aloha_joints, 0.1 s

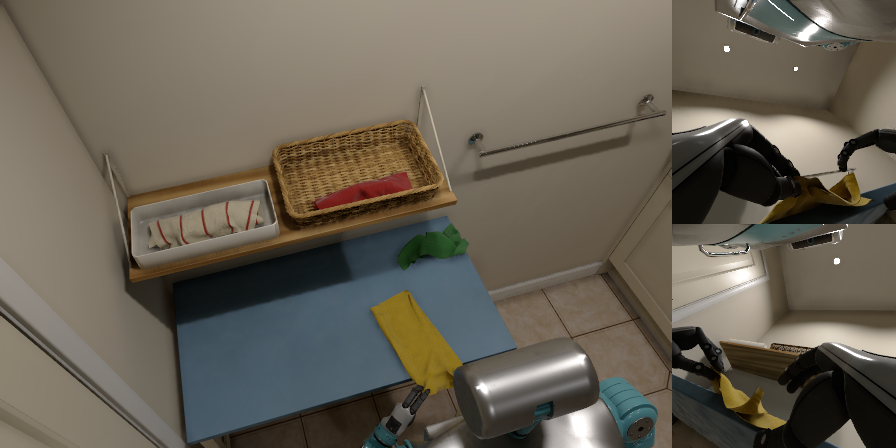R joints -17 7 -3 89 144 -70 -139, 331 -101 -2, 66 73 -18, 12 13 98, 59, tips 15 10 124, 22 84 125, 4 84 125. L joints -2 23 -38 84 -8 66 20, 327 32 13, 53 -85 -7, -4 6 -100, 0, tips 15 -39 125, 22 -51 126, 3 -45 124. Torso joints 251. Base. Camera -85 346 1386, 60 -14 -79, -27 -96 -3
[-0.030, 0.406, -0.664, 1.461, -0.136, 1.145, 0.351, 0.00, 0.015, -0.039, 0.125, 0.022, -0.051, 0.126, 0.003, -0.045, 0.124, -0.295, 0.127, -0.052, 1.545, 2.511, -1.229, -2.423, 0.62, 0.015, 0.010, 0.124, 0.022, 0.084, 0.125, 0.004, 0.084, 0.125, 0.251, 0.000, 0.000, 0.000]

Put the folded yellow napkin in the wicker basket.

[-0.030, 0.406, -0.664, 1.461, -0.136, 1.145, 0.351, 0.00, 0.020, -0.079, 0.102, 0.017, -0.022, 0.110, 0.005, -0.037, 0.118, -0.282, 0.101, -0.069, 1.541, 2.489, -1.209, -2.430, 0.62, 0.015, 0.010, 0.124, 0.022, 0.083, 0.125, 0.004, 0.084, 0.125, 0.251, 0.000, 0.000, 0.000]
